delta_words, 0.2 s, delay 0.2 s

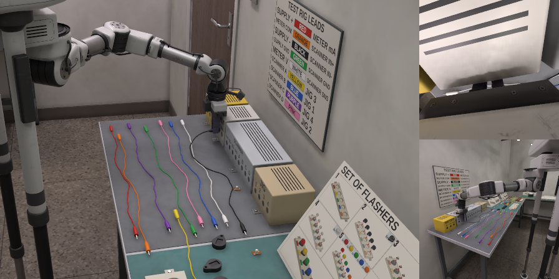R 63 900 1755, 1 100 0, 26 0 -97, 10. Base. Camera 946, 2 47 88, 100 -5 0

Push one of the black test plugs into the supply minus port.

R left 1 up 2 near 1 tipaway 0 open 15 B500500500
